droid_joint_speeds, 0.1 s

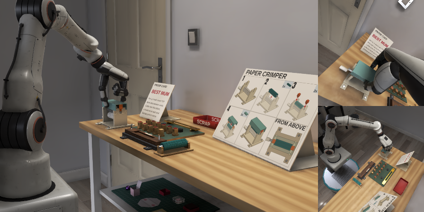R joints -49 16 94 -51 57 51, 546 431 103, 1 0 -100, 100 3 1, 32, tips 21 28 176, 22 99 178, 9 62 102, -14 57 91, -30 56 82. Torso joints 345. Camera -122 -1044 365, 51 84 -17, 85 -52 -1

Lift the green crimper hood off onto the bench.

[0.00, -0.07, -0.12, 0.04, 0.19, -0.20, 0.88, 0.000, 0.000, 0.000, 0.000, 0.000, 0.000, 0.001, 0.001, -0.023, 0.000, 0.000, -0.019, 0.000, 0.004, -0.019, 0.001]
